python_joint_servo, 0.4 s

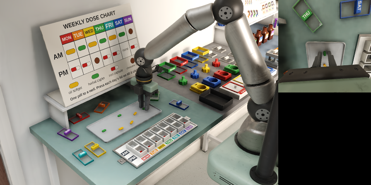R joints -23 21 2 111 -1 48 111, 460 196 870, -1 0 -100, -100 -8 1, 20. Torso joints 420. Base. Camera -356 1006 1616, 62 -60 -51, -70 -72 -1
arm.servo_j([-0.408, 0.375, 0.031, 1.941, -0.011, 0.831, 1.931])
arm.gripper.move(0.020)
torso.move(0.420)
base.move(0.000, 0.000, 0.000)

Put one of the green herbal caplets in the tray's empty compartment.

arm.servo_j([-0.409, 0.377, 0.031, 1.944, -0.011, 0.825, 1.932])
